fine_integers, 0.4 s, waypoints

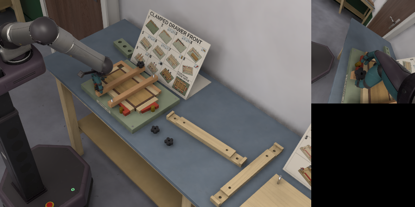R 322 -218 92, 0 0 -100, 35 94 0, 61, tips 14 6 124, 24 82 125, 6 82 125, -10 41 66, -22 39 60. Base. Camera -448 -1492 1440, 47 53 -71, 74 -67 0
32212,-21791,9215,-5511,-30918,-6,6098,1410,556,12423,2382,8155,12495,621,8152,12494,-1001,4055,6626,-2159,3936,5955,0,0,0

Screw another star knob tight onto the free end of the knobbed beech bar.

31845,-22539,9623,-5546,-30910,-16,5244,1510,656,12423,2382,7287,12499,618,7378,12496,-1003,4058,6642,-2074,3940,5908,-8,12,4
